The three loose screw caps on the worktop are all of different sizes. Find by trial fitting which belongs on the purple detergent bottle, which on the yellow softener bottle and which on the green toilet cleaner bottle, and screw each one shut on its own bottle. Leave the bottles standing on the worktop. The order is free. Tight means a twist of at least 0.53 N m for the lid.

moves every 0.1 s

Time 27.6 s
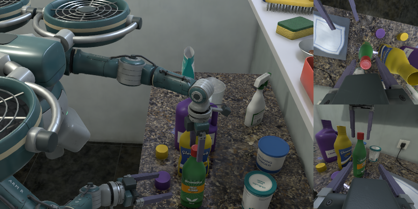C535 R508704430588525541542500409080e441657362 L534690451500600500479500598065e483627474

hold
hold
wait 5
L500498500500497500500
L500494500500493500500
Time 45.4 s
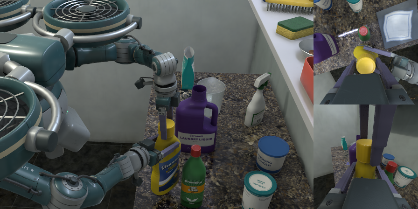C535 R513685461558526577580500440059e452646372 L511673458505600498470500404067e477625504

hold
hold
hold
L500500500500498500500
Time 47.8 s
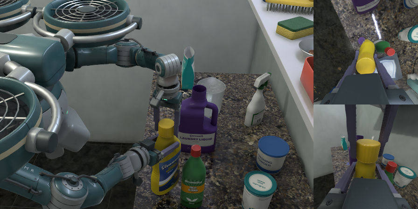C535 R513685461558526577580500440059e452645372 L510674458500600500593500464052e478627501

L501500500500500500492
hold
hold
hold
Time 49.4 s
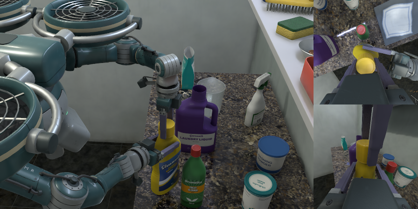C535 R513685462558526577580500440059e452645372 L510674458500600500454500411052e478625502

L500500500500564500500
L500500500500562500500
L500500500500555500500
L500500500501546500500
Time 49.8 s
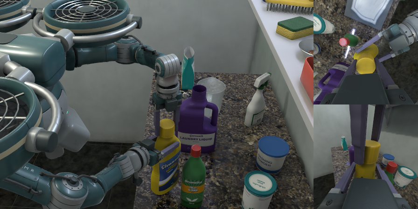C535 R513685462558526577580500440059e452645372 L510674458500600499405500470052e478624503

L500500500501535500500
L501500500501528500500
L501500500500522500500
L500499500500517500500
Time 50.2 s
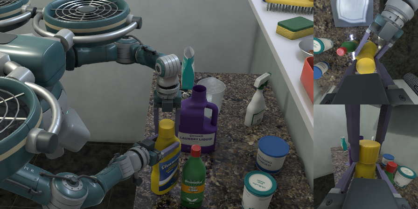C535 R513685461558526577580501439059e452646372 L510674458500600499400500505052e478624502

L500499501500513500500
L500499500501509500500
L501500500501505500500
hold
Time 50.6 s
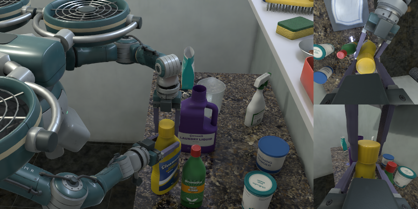C535 R513685461559525577579501439059e452646372 L510674458500600500401500515052e478624502

L500500501500501500500
L500499501
hold
L500499500501503500490e501496499
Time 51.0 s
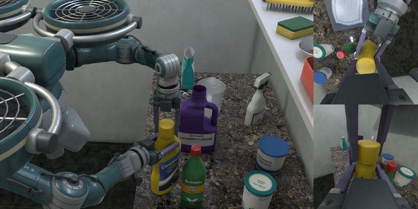C535 R513685462559526577579500439059e452645372 L510674458500600499401500515052e478624503

L500499500501505500500e501496499
L500499500501508500500
L500499501500509500500
L499499501501509500500
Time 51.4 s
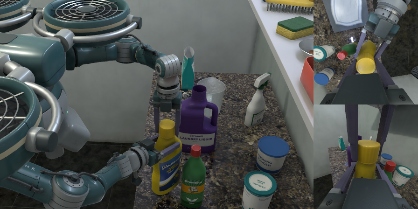C535 R514685461562525575577500436059e453645373 L511674458501600499402501519052e478623503

L498498501501508501500
hold
L498498501
hold
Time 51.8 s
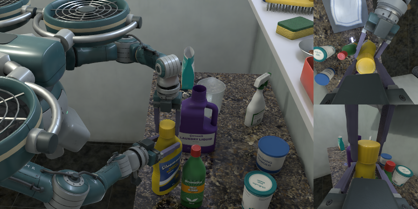C535 R514685461562525574577500436059e453645373 L511674458501600499402501520052e478623503

hold
hold
R496498501500494501522
hold
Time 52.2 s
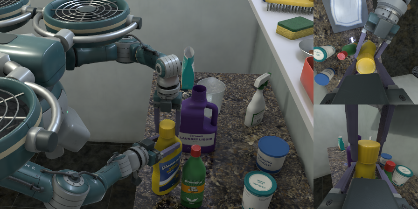C535 R514685461562526574577500436059e453644373 L511674458500600499402501520052e478623503

hold
hold
hold
hold
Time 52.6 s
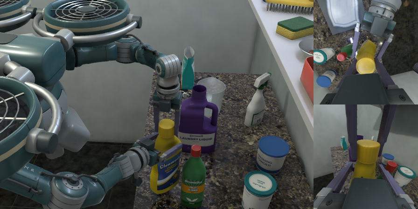C535 R513685461558526577580500439080e453645372 L510674458500600500403500526052e478623502

hold
hold
hold
hold
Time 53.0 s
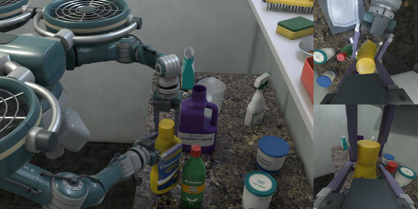C535 R513685461558526577580500440080e452645372 L510674458500600500403500526052e478623502

R500500499
R499500498
R496500495
R493500491 L500498500
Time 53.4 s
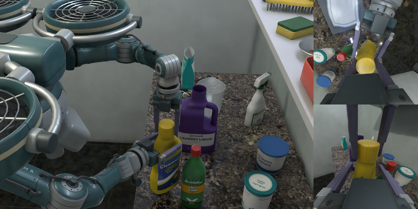C535 R512685460558526577580501440080e452645371 L510674458500600500403500526052e478623502

R492500486 L501498501500503500500
R490500483e499494482 L503498502500507500500
R489501480 L508499508500512500500
R489502477 L514499514500518500500
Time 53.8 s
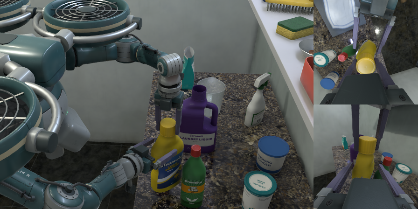C535 R508685453558526577580500440080e452643364 L512674460499600500407499536052e478623503

R491504476 L522499522500523499500
R493506475 L528499528500526499500
R495507476 L532499533500527499500
R497509476 L533498534500527500500
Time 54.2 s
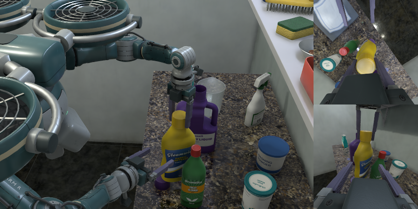C535 R505687444558526577580500440080e447646355 L523674471499600499424500566052e478622503

R499509478e483513486 L533502533500525499500
R501510478e484511488 L533508532501523499500
R502509480e490505492 L527518527501519499500
R503509483 L521527521501515499500
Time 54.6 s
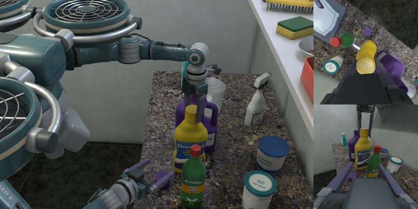C535 R506691435558526577580500440080e441650350 L534678482499600500446500584052e481621497

R503506489 L513531513500510499500
R502504493 L507527507
R501502497 L503519502
L501511500501501500500
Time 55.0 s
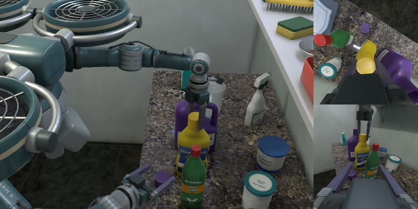C535 R506693433558526577580500440080e442648350 L537688485500600500451500587052e482624492

L501505499
hold
hold
L500501500
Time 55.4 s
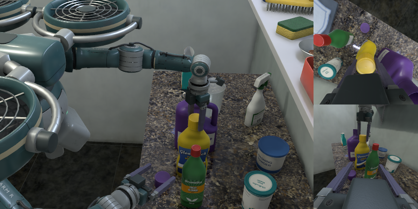C535 R506693433558526577580500440080e442648350 L537689485499600500452500588052e482625491

hold
L500501500500500500527
hold
hold
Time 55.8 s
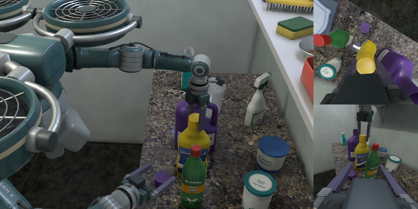C535 R506693433558526577580500440080e442648350 L537689485499600500452500588052e482625491

hold
hold
hold
hold
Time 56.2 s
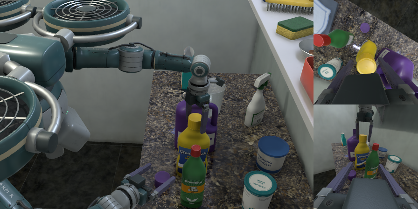C535 R506693433558526577580500440080e442648350 L537689485499600500452500588079e482625491

hold
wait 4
L499499500
L496496498
L490492495499499501500
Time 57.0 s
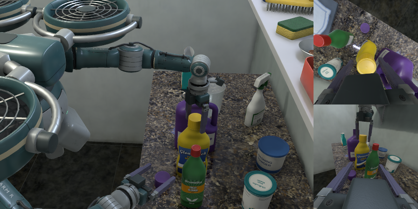C535 R506692433558526577580500440080e442648350 L536688485499600500452500588079e482625492

L480486490498497502500
L469482486498493503500
L461482483497482504500
L457488481496470505500e483499532
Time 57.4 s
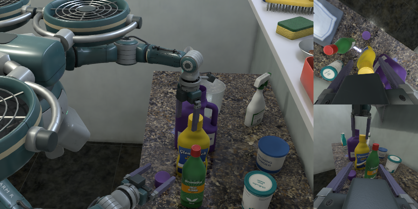C535 R506692433558526577580500440080e442648350 L526682480497600498443500582079e477625504

L457504480495455505500e481504530
L459522479493445505500e479510528
L466542482492439504500e477517525
L476556486491438503500e478519520
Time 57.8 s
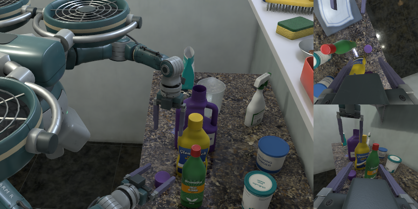C535 R506692433558526577580500440080e442648350 L511689472497599487404501529079e469628515

L487564491491438501500
L495567495491437499500
L501566498492437497500
L503565500494438497500
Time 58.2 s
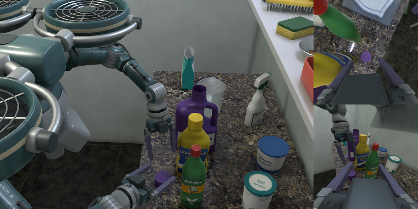C535 R506692433558526577580500440080e442648350 L508714470513597480414501449079e463637518

L504557501496443496500
L504548502497449496500
L503535503498461496500
L502522502499475497500
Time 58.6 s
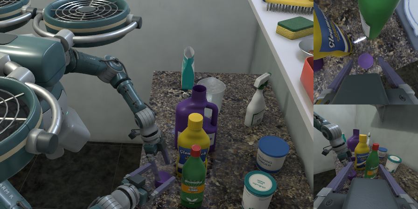C535 R506693433558526577580500440080e442648350 L509734470528595489465500406079e460649513

L501510502500488499500
hold
L501500501500499500500
hold
hold
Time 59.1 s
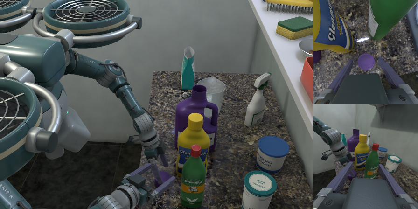C535 R506693433558526577580500440080e442648350 L509736471530595492476500403079e460651512

L500505499
L500511500
L499519500
L499523500
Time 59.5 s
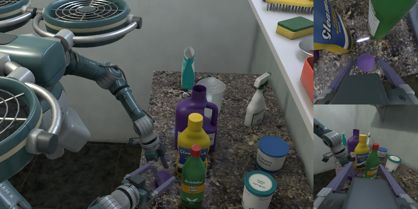C535 R506692433558526577580500440080e442648350 L509740471530595492475500403079e460653510

L499523499
L500519500
L500514501
L500509500
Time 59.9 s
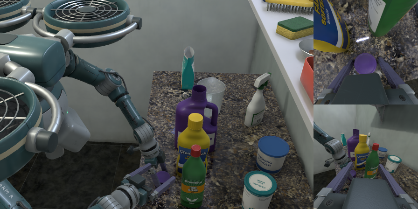C535 R506693433558526577580500440080e442648350 L509748471530595492475500403079e459657506

L500504500
hold
hold
L501500500500500500492
hold
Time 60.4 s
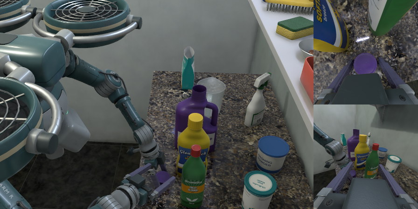C535 R506693433558526577580500440080e442648350 L509749471530595492475500403079e459657505

hold
hold
L500500500500500500492
hold
